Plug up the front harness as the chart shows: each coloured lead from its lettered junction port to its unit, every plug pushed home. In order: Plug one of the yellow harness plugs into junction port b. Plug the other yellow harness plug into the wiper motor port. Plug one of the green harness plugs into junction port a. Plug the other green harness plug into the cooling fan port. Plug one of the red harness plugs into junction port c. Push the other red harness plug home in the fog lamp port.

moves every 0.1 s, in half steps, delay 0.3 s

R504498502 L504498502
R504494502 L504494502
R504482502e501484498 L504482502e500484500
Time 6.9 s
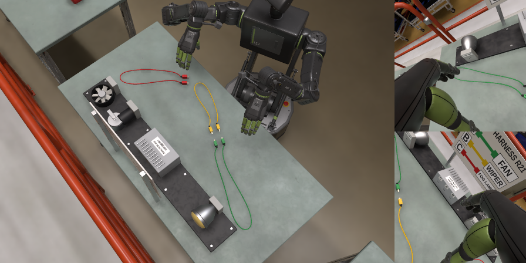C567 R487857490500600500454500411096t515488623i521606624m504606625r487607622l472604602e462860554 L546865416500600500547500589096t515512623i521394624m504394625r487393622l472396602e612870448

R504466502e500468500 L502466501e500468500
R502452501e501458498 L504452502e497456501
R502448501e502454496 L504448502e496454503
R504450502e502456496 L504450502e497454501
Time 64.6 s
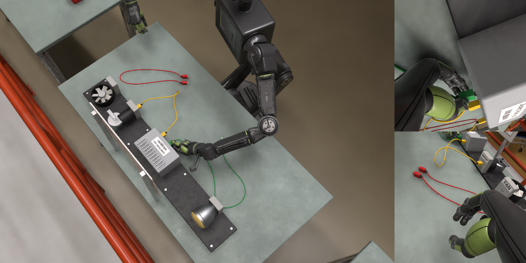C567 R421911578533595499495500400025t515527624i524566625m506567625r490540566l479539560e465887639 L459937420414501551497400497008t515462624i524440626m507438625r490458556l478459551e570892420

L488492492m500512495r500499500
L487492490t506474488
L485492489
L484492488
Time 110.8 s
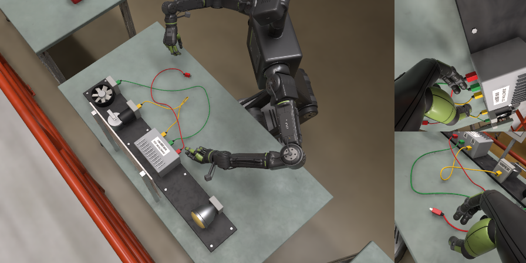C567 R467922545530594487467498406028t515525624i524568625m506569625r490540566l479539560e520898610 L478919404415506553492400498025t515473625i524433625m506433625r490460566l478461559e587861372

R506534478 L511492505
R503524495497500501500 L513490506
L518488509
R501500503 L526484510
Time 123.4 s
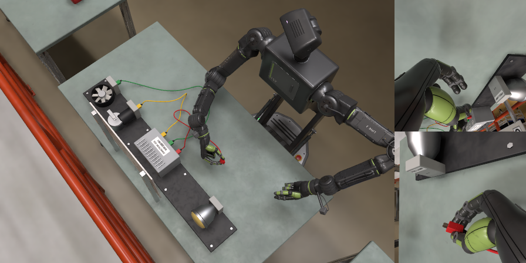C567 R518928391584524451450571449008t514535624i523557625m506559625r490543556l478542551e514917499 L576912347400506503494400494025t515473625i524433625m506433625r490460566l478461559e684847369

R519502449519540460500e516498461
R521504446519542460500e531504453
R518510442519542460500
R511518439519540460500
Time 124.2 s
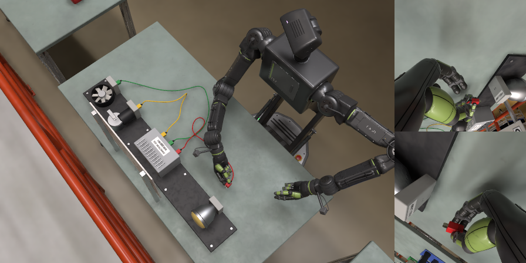C567 R525931364547504412488599497008t514535624i523557625m506559625r490543556l478542551e524917480 L576912347400506503494400494025t515473625i524433625m506433625r490460566l478461559e684847369

R490508498e490488493
Re496496498
R501498503
hold
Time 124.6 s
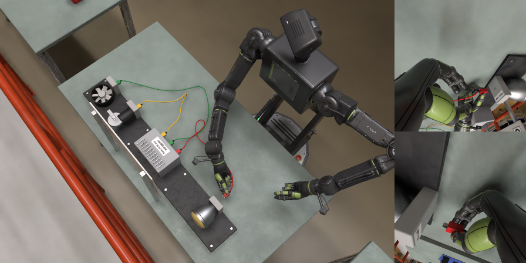C567 R523937355536504407500600504008t514535624i523557625m506559625r490543556l478542551e523913474 L576912347400506503494400494025t515473625i524433625m506433625r490460566l478461559e684846369

hold
R501496498504500497500
R499496493506500496500e490480484
R497494492506500496500e486476482
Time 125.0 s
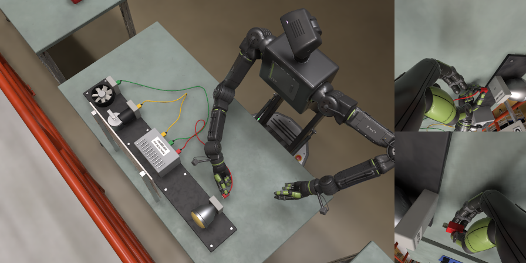C567 R522938355536504407500600504008t514535624i523557625m506559625r490543556l478542551e523912474 L576912347400506503494400494025t515473625i524433625m506433625r490460566l478461559e684846369

R494496493507500494500e491478482
R496496494505500494500e493478481
R496496494504500495500e492478483
R494496493505500498500e492478483
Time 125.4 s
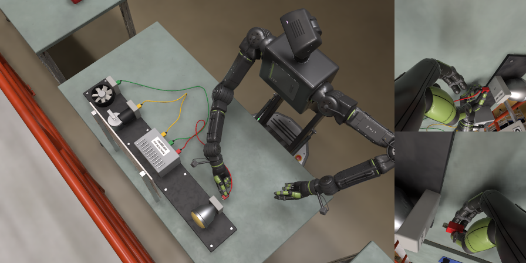C567 R522938354536507407503600509008t514535624i523557625m506559625r490543556l478542551e521909471 L576912347400506503494400494025t515473625i524433625m506433625r490460566l478461559e684846369

R494496493505500498500e494478484
R495496496e496482485
R495496496501500498500e497484488
R494496495501500498500e498484486
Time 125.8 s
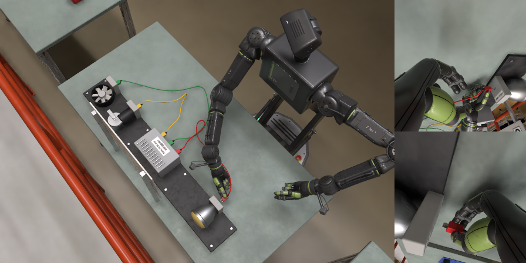C567 R520938351536510407506599513008t514535624i523557625m506559625r490543556l478542551e519905468 L576912347400506503494400494025t515473625i524433625m506433625r490460566l478461559e684847369

R493496497e498484486
R495496497e498486490
R495496497e497486488
R493498497e499484488
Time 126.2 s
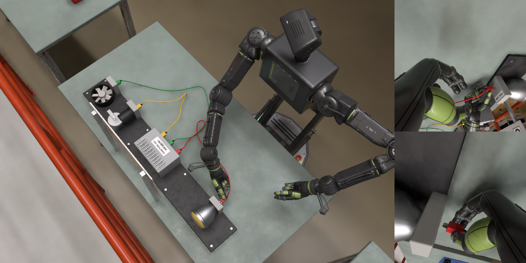C567 R519938350536511407507599514008t514535624i523557625m506559625r490543556l478542551e518901465 L576912347400506503494400494025t515473625i524433625m506433625r490460566l478461559e684847369

R493496497e499484488
R491494496500502500500t505527488m499485492e499484488
R487494494e500484487
R485492491e501482485
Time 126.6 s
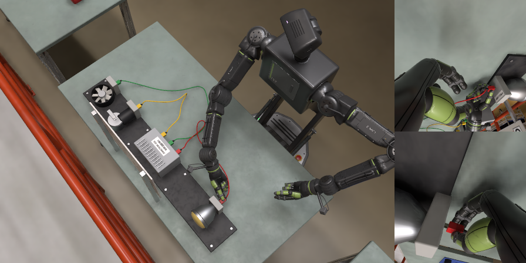C567 R518938349536511408507599514008t514535624i523557625m506559625r490543556l478542551e518898463 L576912347400506503494400494025t515473625i524433625m506433625r490460566l478461559e684846369

R483492490e501482483
R481494489e504480482
R480496491t510527489e504482482
R482496491e506482483
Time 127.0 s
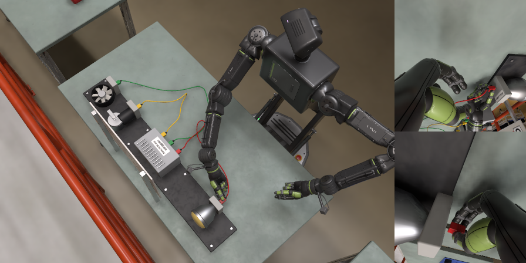C567 R517937348536511408508599515008t511535623i523557625m504559625r490543556l478542551e517896462 L576912347400506503494400494025t515473625i524433625m506433625r490460566l478461559e684847369

R485496495t512527488e503486484
R481494493e505482485
R479494492t514527488m501484492e505484480
R477496492t510528488i498488495m501486493e506482483
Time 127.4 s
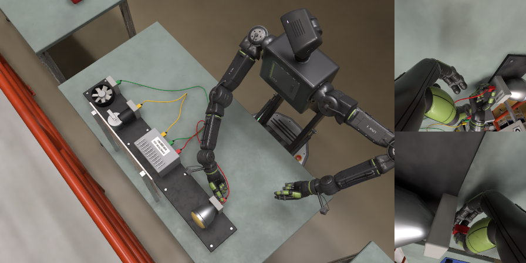C567 R516937346537511408508599515007t509535623i523557625m504559625r490543556l478542551e518893459 L576912347400506503494400494025t515473625i524433625m506433625r490460566l478461559e684847369

R477496492t506527488
R497500501500500500500
hold
hold
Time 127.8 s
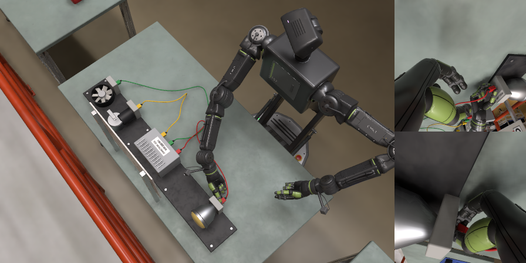C567 R515937346537511408508599515005t515536623i522555624m506559624r490543556l478542551e518890457 L576912347400506503494400494025t515473625i524433625m506433625r490460566l478461559e684847369

hold
hold
hold
R498496504
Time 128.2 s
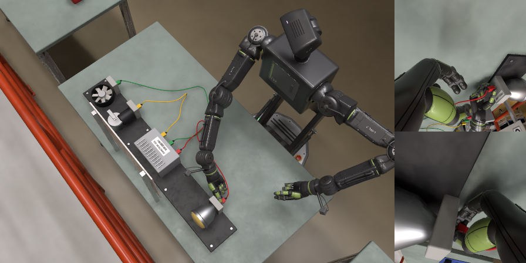C567 R516938346538511408508598516005t515537623i522555624m506559624r490543556l478542551e518891458 L576912347400506503494400494025t515473625i524433625m506433625r490460566l478461559e684847369

R502496505
R504496506
R506496507
hold
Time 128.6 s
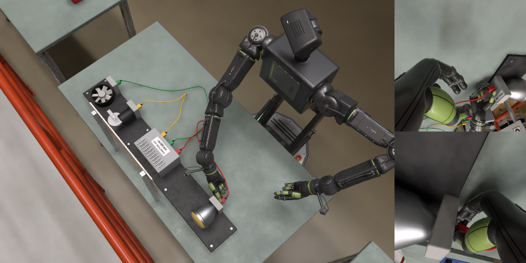C567 R516938346537511408508598515005t515537623i522555624m506559624r490543556l478542551e517891458 L576912347400506503494400494025t515473625i524433625m506433625r490460566l478461559e684847369

hold
hold
hold
R506496507e491496505
